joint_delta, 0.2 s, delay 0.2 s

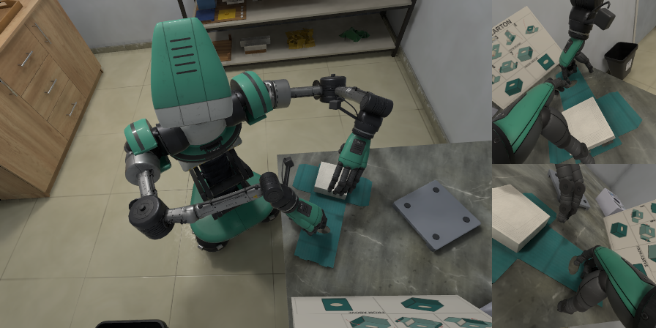R joints 117 12 -85 86 78 -68 36, 564 129 23, 0 -1 -100, 75 66 -1, 54, tips 15 -2 124, 15 91 126, 6 43 75, -10 40 67, -22 39 59. L joints 76 71 -27 103 111 -90 -12, 489 282 85, -14 -17 -98, -66 75 -4, 96, tips 15 28 114, 21 -123 112, 4 -125 113, -13 -123 111, -29 -119 90. Torso joints 118. Base. Camera 791 -95 834, -53 17 -83, 47 87 -12

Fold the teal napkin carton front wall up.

R500500500500500500500475t500518483i500487482m500500500r500500500l500500500 Lt500500499i500505505m500505505r500504504l501504503 B500500500
